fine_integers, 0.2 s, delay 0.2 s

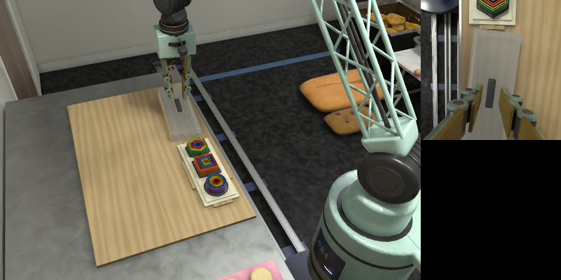R 392 -617 122, 0 1 -100, 99 -11 0, 32. Base. Camera 683 443 925, -27 -68 -68, -93 35 1
39170,-61664,12164,-23345,-20898,-146,3202,0,0,0

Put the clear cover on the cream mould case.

39170,-62462,11678,-23441,-20986,56,3202,-3,6,1
